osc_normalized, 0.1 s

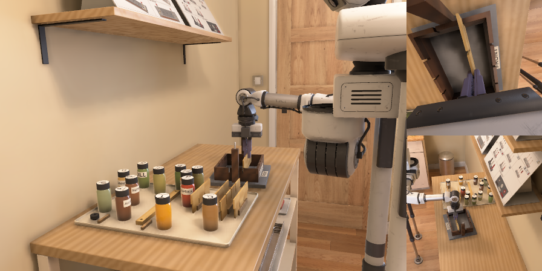R 540 -449 91, 0 -1 -100, -100 -8 0, 3. Base. Camera 248 817 422, 34 -92 -19, -94 -34 -4

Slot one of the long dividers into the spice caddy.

[-0.001, -0.003, -0.009, 0.000, 0.000, 0.000, 1.00, 0.000, 0.000, 0.000]
